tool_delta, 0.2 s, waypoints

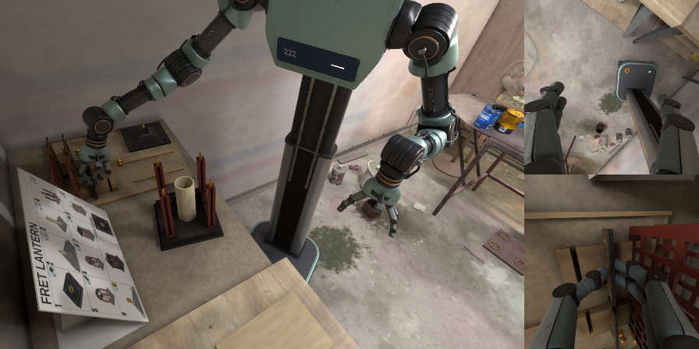R -508 764 748, -25 96 -15, -82 -30 -49, 3, tips 0 -11 145, 12 9 146, -12 9 147. L 363 614 532, 0 100 0, -89 0 46, 126, tips 0 75 145, 12 -74 147, -12 -74 147. Base. Camera 1669, 7 67 74, 99 -11 0

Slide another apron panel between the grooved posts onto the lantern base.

R500505485500500500497t500508496i500495498m500494497 L500500500 B500500500
